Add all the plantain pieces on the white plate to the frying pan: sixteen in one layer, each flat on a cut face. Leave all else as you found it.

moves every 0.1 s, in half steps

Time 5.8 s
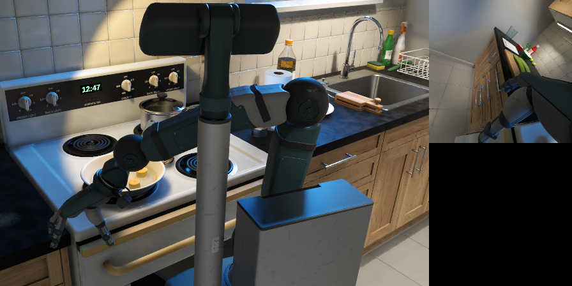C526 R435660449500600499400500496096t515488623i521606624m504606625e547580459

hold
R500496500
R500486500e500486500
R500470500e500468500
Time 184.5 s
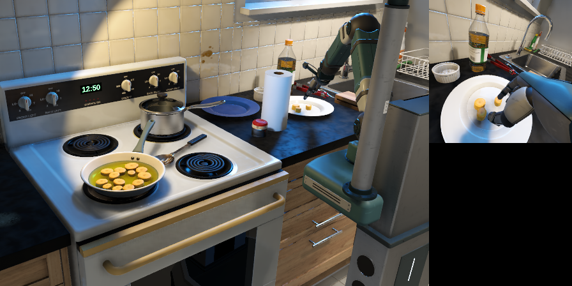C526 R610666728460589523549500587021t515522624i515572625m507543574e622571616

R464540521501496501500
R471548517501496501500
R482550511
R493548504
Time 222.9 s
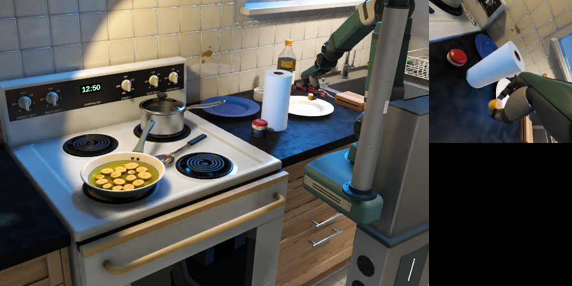C526 R598643662521597514447500585012t515529624i515566625m507545564e622546561

R408506425499472501500
R404506433499472501500
R400508437499470501500
R399508438497468500500
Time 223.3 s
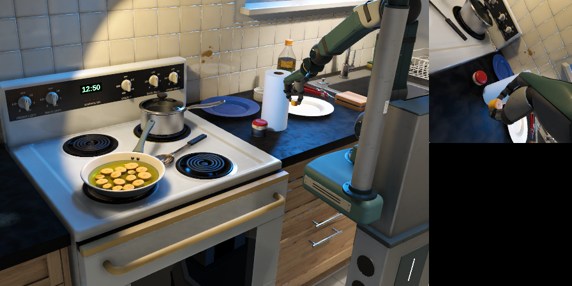C526 R579645649518597518430500572012t515529624i515566625m507545564e624546554

R395506440499468501500
R393502441499468501500
R392502443499468501500
R392502443499470501500
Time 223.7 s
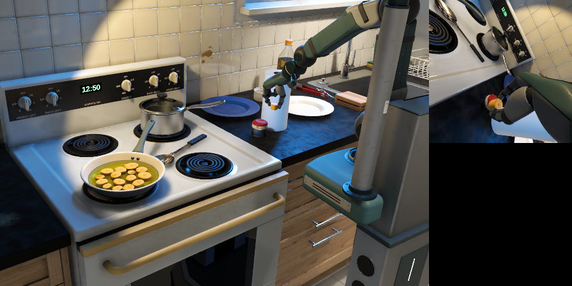C526 R558645638514597521416500554012t515529624i515566625m507545564e623546555

R391502444499470501500
R391500444499470501500
R389500446499472501500
R389500446499474501500
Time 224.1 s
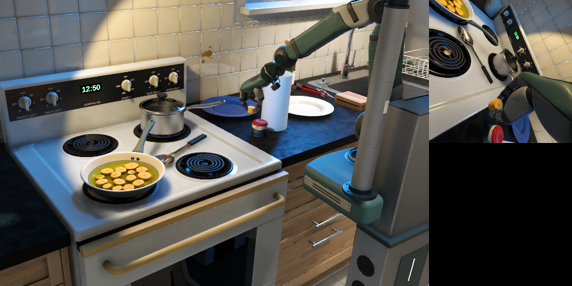C526 R537645628510597524407501536012t515529624i515566625m507545564e618546560

R392500446499474501500
R392500446500476503500t499507498i501494499
R391500444500476503500
R392502446499478501500
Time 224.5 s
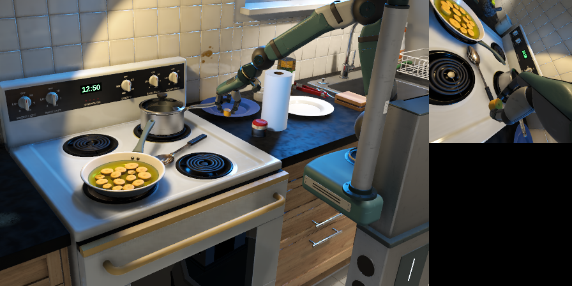C526 R515645617505597525402500519011t514529624i515567625m507545564e608547564

R393504444499478501500
R393504444499480501500
R395506446499482501500
R395508446499482501500
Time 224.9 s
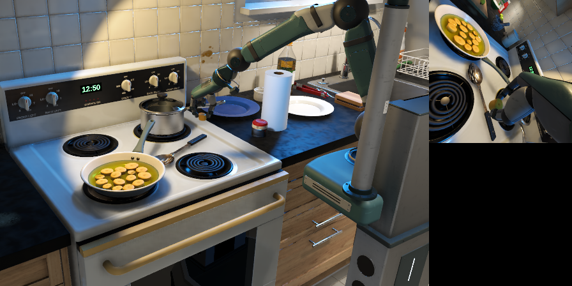C526 R494646607502597525400501506011t514529624i515567625m507545564e595551567

R396510444501482501500
R396510444501484501500
R396514444499484501500
R398516446499486501500
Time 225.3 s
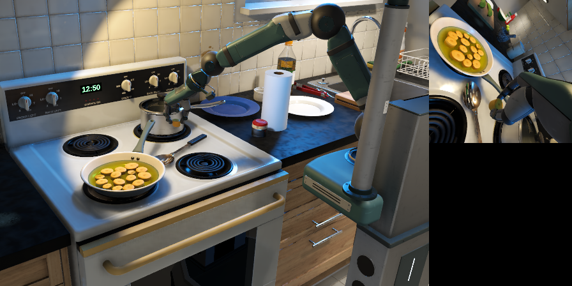C526 R472648597500597525400501494011t514529624i515567625m507545564e581558568

R399520444500486503500t501506499
R399522444500488503500
R400526445499488501500
R402528447500488500500
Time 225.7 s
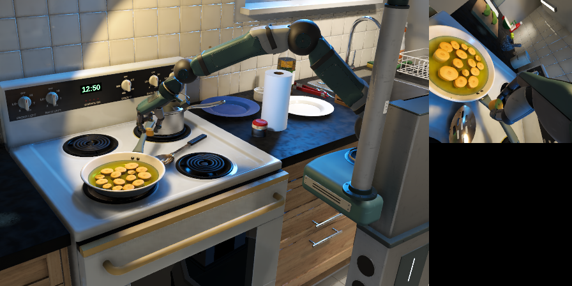C526 R452653586497597525401501485012t514529624i515567625m507545564e565570566

R410528449501490501500
R421528453500492503500
R439526463500494503500
R454522470500494503500
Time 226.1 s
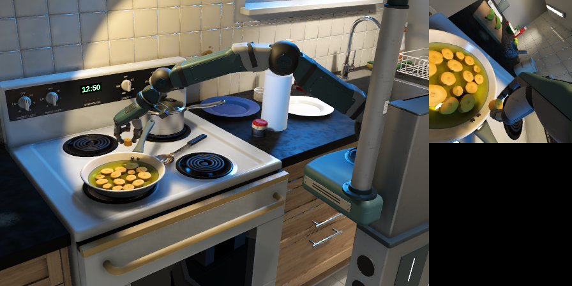C526 R437658577495597525402501480012t514529624i515567625m507545564e553584564

R470516480
R481510485500498500500
hold
R498502496
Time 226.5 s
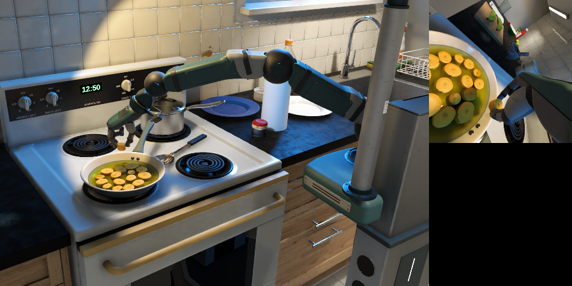C526 R433660575495597525402501478012t514529624i515567625m507545564e549590563

hold
hold
hold
R494504495500498500500t502506499
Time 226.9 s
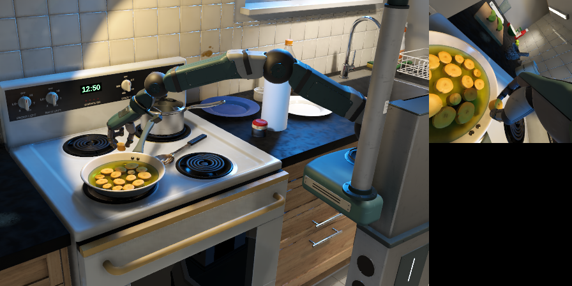C526 R433660575495597525402500478012t514529624i515567625m507545564e549590563

R487512488
R478528480500496503500
R475540477500496503500
R482548481
